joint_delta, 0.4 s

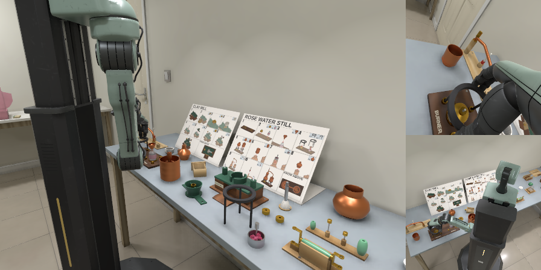R joints -110 10 120 -13 -95 16, -66 493 95, 1 0 -100, 2 100 0, 96, tips 21 0 149, 31 115 150, 8 115 150, -13 51 67. Torso joints 574. Base. Camera 428 -776 486, -9 96 -27, 100 9 -1

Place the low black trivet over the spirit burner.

R499490492498521504485t500531499i498483501m500486499r500500500 B500500500
